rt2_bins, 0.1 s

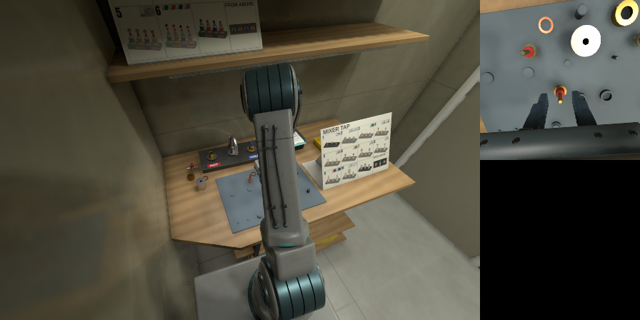R 476 -141 97, 1 0 -100, 0 -100 0, 36. Base. Head -17 46. Camera 0 127 772, 67 -20 -72, -29 -96 0

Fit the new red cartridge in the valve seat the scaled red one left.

0 126 128 128 128 128 128 172 128 128 128 128 128
